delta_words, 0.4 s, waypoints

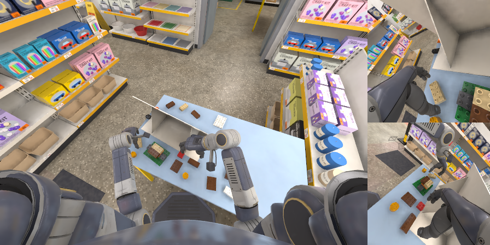R 40 620 237, 1 100 0, -94 0 35, 75, tips 15 1 124, 23 92 125, 6 92 125, -10 40 66, -21 39 59. L -273 699 350, 0 100 1, 26 1 -96, 79, tips 15 0 124, 24 -93 125, 7 -94 125, -10 -40 66, -21 -40 59. Base. Head 0 56. Camera 1513, 0 83 56, 100 0 0

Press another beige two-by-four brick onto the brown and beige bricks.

R right 0 tipaway 0 open 1t500499500i500501500m500500500r500500499l499500500 L down 30 away 2 tipaway 0 close 2t500498500i500503500m500502500r500499499l500500500 B500500500
